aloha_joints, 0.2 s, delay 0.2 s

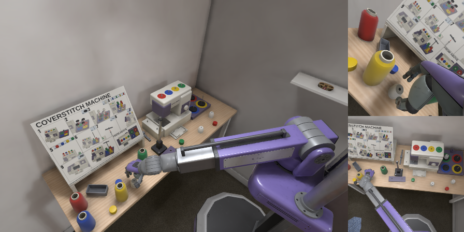R joints -41 74 123 -31 -48 55, 596 405 66, 0 0 -100, 100 5 0, 49, tips 15 15 122, 24 79 123, 6 80 123, -9 32 78, -18 32 70. Torso joints 694. Base. Camera 203 705 921, 41 -63 -66, -79 -61 8
[-0.723, 1.291, 0.123, -0.535, -0.831, 0.952, 0.53, 0.015, 0.015, 0.122, 0.024, 0.079, 0.123, 0.006, 0.080, 0.123, -0.009, 0.032, 0.078, -0.018, 0.032, 0.070, 0.694, 0.000, 0.000, 0.000]

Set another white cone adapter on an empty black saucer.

[-0.724, 1.247, 0.133, -0.561, -0.800, 0.993, 0.53, 0.015, 0.016, 0.122, 0.024, 0.079, 0.123, 0.006, 0.080, 0.123, -0.009, 0.032, 0.078, -0.018, 0.033, 0.071, 0.694, 0.000, 0.000, 0.000]
